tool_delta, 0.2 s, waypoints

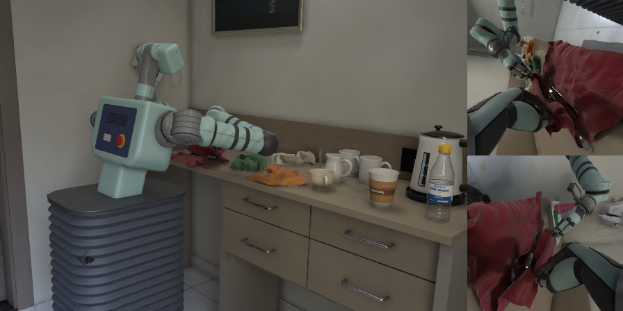R -72 348 1920, 39 83 41, -64 -7 77, 0, tips 14 35 104, 18 42 105, 4 36 104. L -198 355 2051, 40 83 39, -74 5 67, 0, tips 14 -42 103, 18 -54 104, 3 -48 105. Base. Camera 1259, 0 20 98, 100 -2 0

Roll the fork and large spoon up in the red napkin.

R512499506500497500500t501524487i498481490m501493496 L511502505500497500501t500492496i500503499m500506498 B500500500
